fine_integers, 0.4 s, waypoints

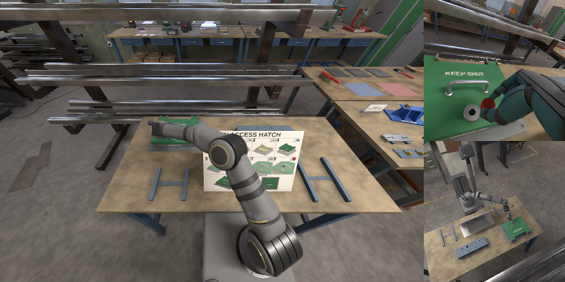R 567 365 120, 29 31 -90, 77 -64 2, 11, tips 13 22 105, 13 54 105, 6 37 53. Base. Head 0 49. Camera 18 160 677, 66 0 -75, 0 -100 0
56655,36459,11972,-26348,-12435,-6026,1078,1316,2247,10460,1262,5431,10505,580,3740,5316,0,0,0,2,8515

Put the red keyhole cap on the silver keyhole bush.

57272,37071,10785,-26325,-12452,-6031,0,1344,2982,10311,1356,4740,10365,580,3743,5335,0,-8,0,-23,8503
